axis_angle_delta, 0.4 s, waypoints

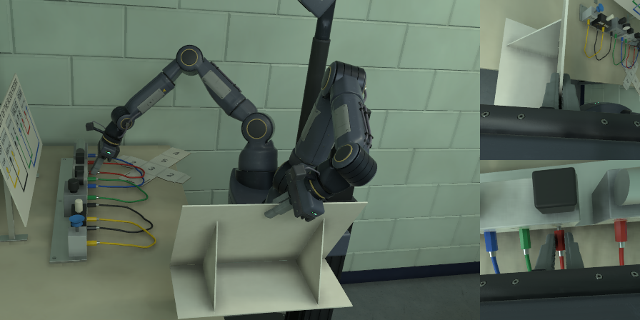R 616 -332 897, 44 0 -90, 0 -100 0, 13. L 240 488 1202, 56 -43 -71, -3 -87 50, 3. Base. Camera 612 1435 1788, -26 -87 -42, -96 24 10

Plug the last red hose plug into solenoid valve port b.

right position: 1.3 0.0 0.0; rotation: 0.05 -1.00 0.05 0.5; gripper: 0.0
left position: 0.0 0.0 0.1; rotation: -0.97 0.21 -0.07 0.3; gripper: 0.0
base: 0.0 0.0 0.0
